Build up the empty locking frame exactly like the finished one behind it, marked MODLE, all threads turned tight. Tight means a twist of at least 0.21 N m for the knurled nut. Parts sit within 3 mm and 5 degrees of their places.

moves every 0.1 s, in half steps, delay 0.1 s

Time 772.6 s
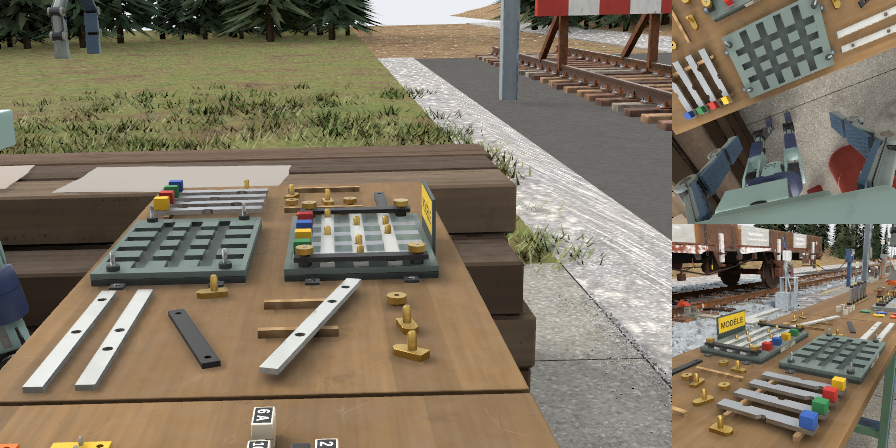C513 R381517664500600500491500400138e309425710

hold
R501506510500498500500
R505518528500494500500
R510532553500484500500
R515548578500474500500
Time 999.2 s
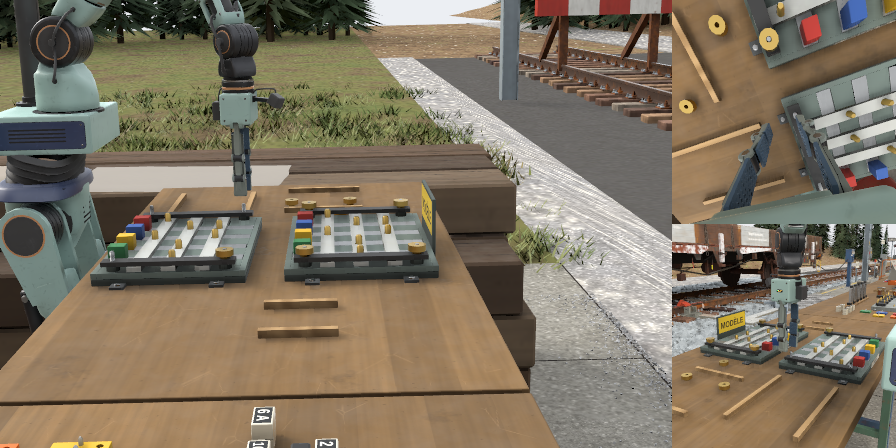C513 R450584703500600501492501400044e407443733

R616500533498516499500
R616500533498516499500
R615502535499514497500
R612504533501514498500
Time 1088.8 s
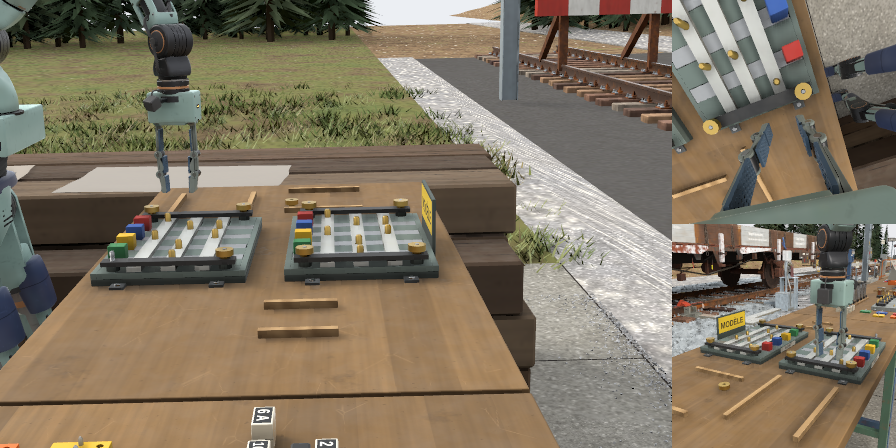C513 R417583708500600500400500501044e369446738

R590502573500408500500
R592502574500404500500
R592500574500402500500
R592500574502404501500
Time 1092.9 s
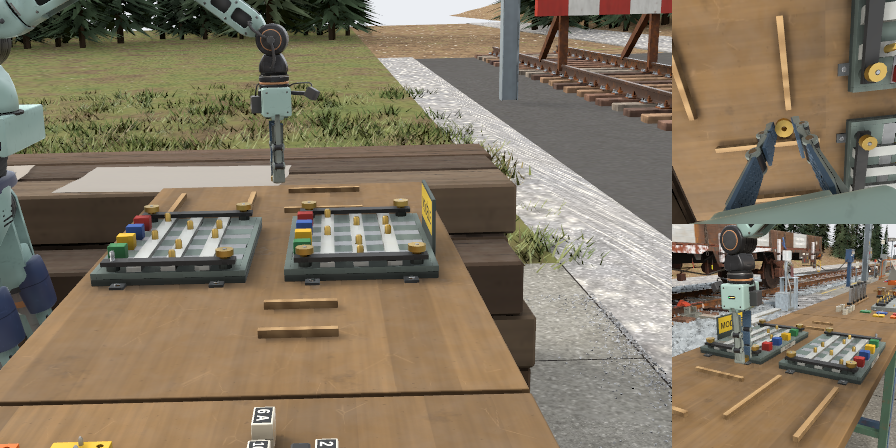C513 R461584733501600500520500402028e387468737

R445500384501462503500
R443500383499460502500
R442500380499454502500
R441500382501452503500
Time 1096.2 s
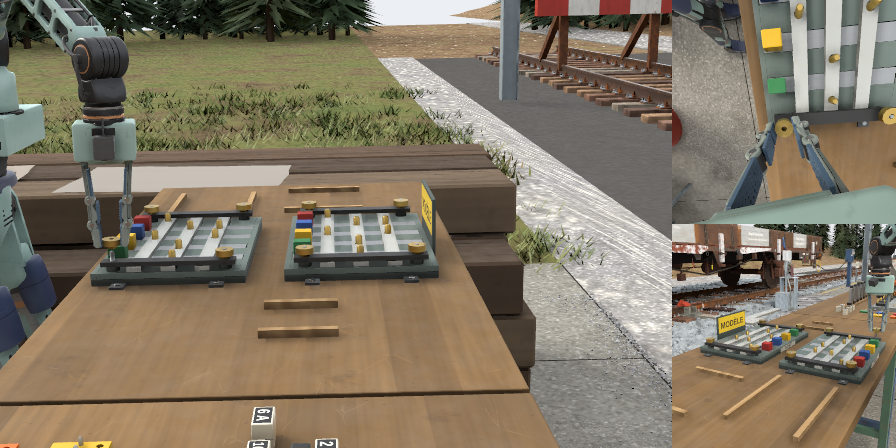C513 R404585609499600500598501519028e349474663

R500504500
R500504500
R500504500
R500506500
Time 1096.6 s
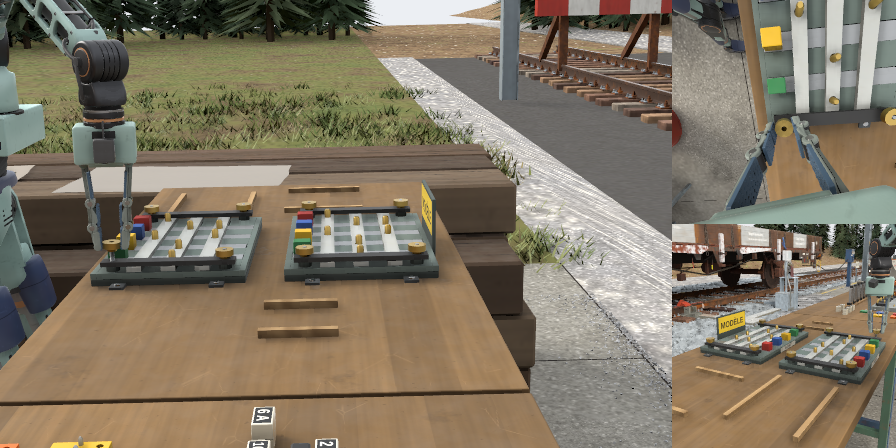C513 R404586609499600500598501519028e350474663

R500508500
R500510500
R500508500
R500506500
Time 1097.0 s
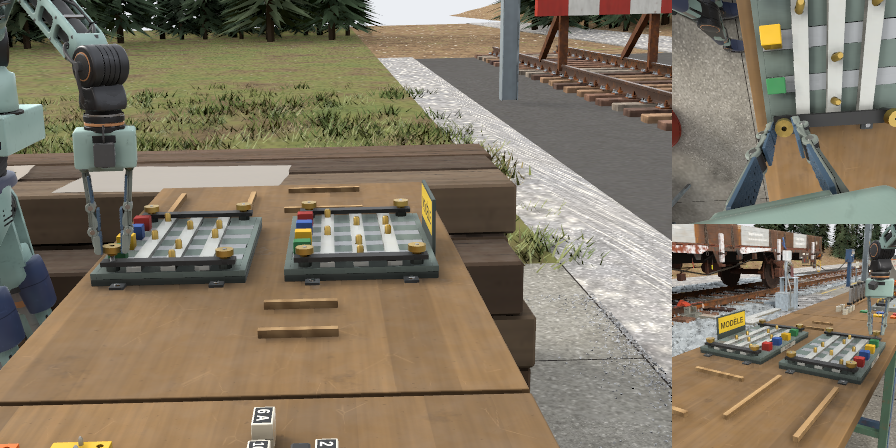C513 R404588609499600500598501519028e350475662

hold
hold
hold
R500500500500506500500
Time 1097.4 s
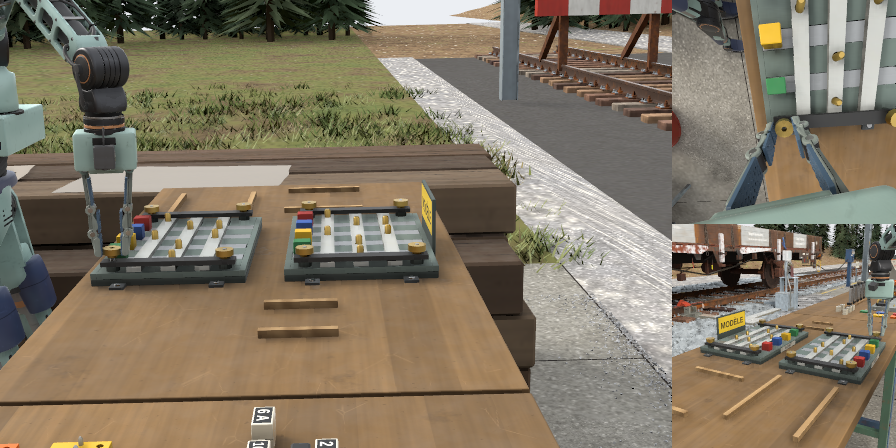C513 R404588609499600500598501519028e350476662

R500502500498538499500
R500502500498576499500
R500502500498592499500
R502502501499594502500
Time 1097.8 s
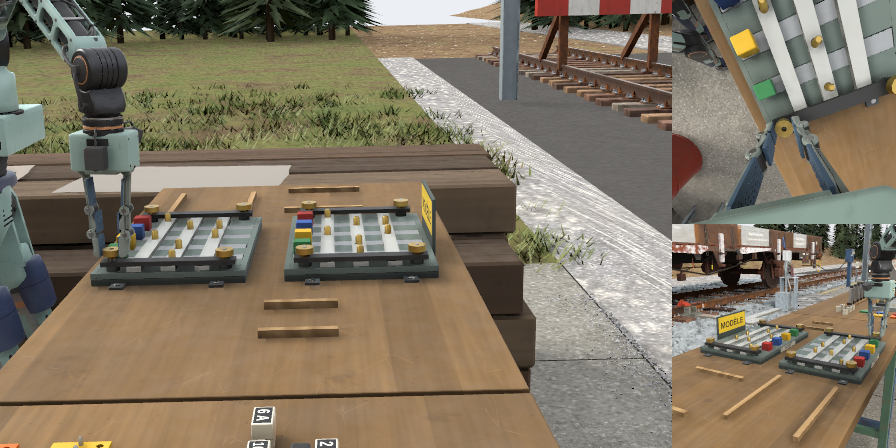C513 R404589609500600500598500481028e351475663

R502504501499596502500
R500504500497596501500
R500506500498596499500
R500504500498598499500
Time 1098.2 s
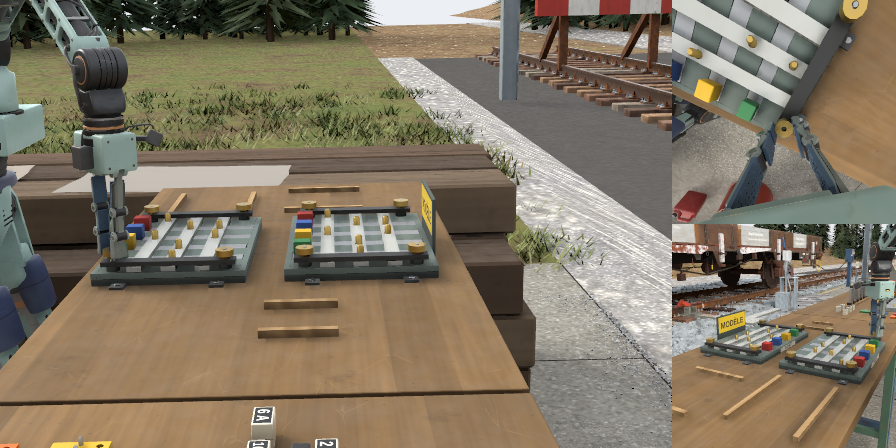C513 R404589609500600501562501421028e356475666

R502504501498594499500
R502504501497594501500
R502504501497598501500
R502504501498596499500
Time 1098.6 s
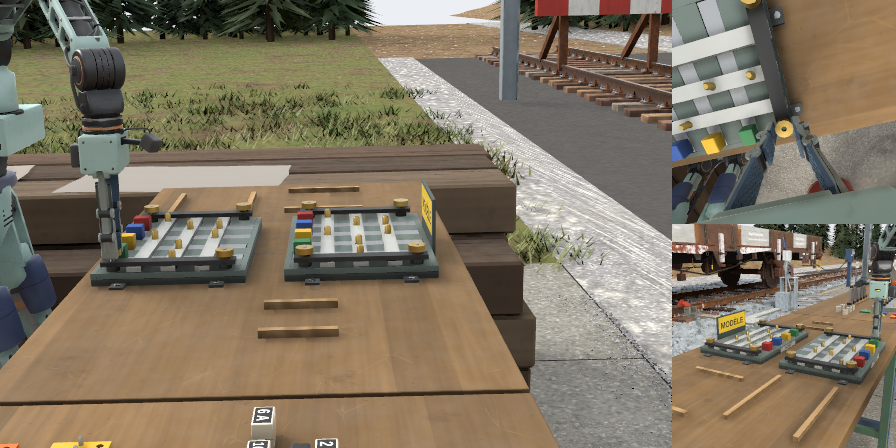C513 R404589609500600501495501400028e360475669

R502504501498596499500
R502504501498596499500
R503504499498596499500
R504504500497596501500
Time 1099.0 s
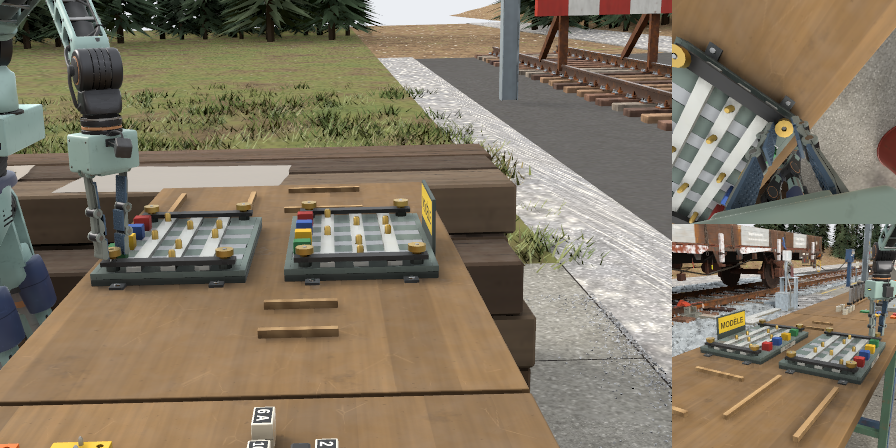C513 R404589609501600501430501429028e364475673

R504504500497594501500
R504504500498596499500
R504502500498594499500
R504502500498596499500
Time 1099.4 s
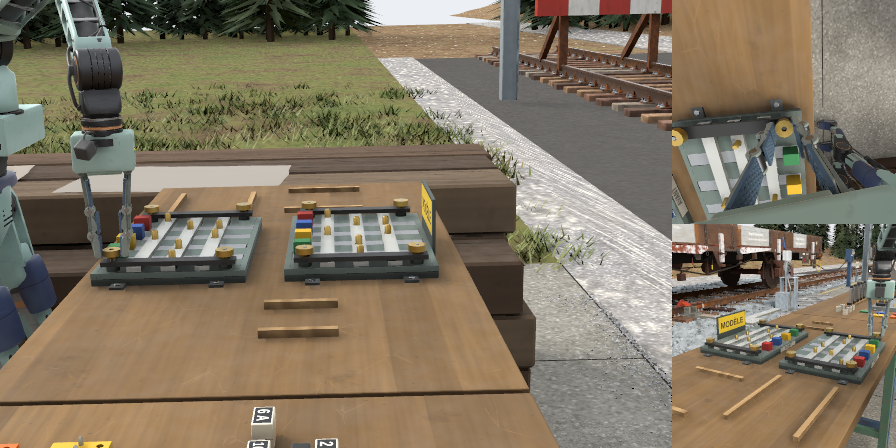C513 R403590609501600500400501492028e368476676

R504504500498596499500
R507504499498596499500
R507504499496596498500
R507502499496596498500
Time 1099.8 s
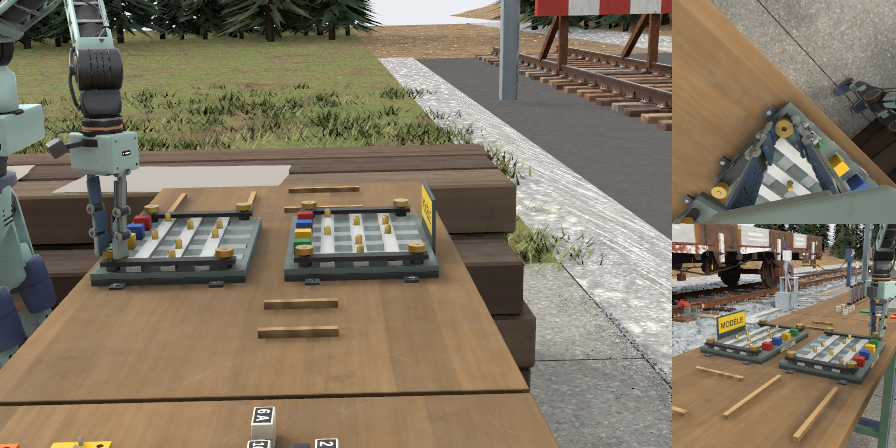C513 R403590609500600500420500559028e372479679

R507502499496594498500
R507504499496594498500
R507504499496596498500
R507504499496596498500
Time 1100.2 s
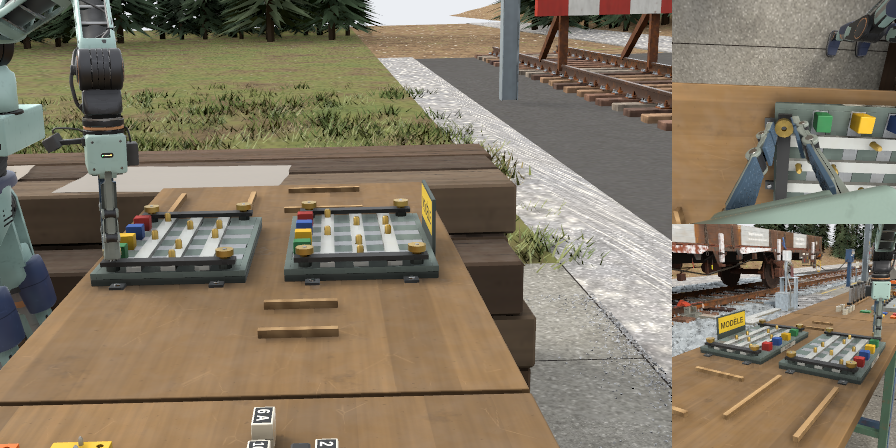C513 R403590609499600500478499598028e376481682

R507502499495596497500
R508502498495586497500
R508502498496554498500
hold
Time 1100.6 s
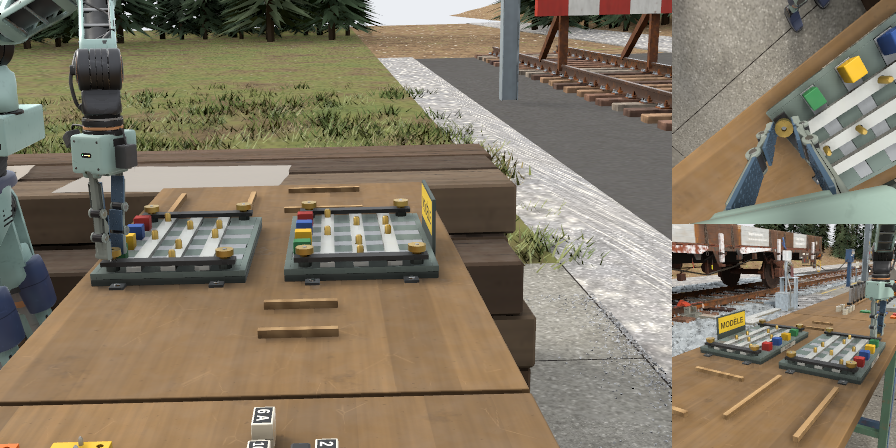C513 R403590609499600500542500591028e379484685

hold
R500500500500500500500
hold
hold
